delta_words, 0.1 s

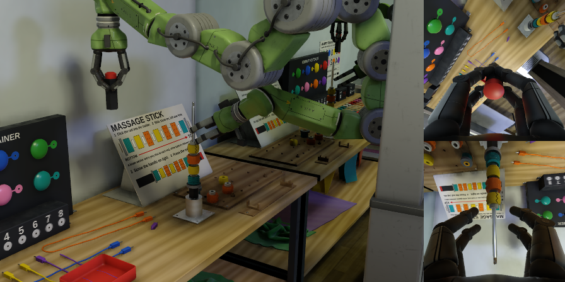R -24 411 1498, -66 53 53, -63 0 -78, 54, tips 18 -35 147, 18 35 147, -18 34 147, -18 -35 147. L -266 237 1352, 0 100 0, 100 0 8, 0, tips 18 7 146, 18 -7 146, -18 -9 145, -18 6 145. Base. Camera 1414, 0 28 96, 100 0 0

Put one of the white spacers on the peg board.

R left 3 up 1 away 3 tipaway 0 close 1t500500500i500500500m500500500r500501500 L right 0t499491496i504516492m504513494r504486493 B500500500
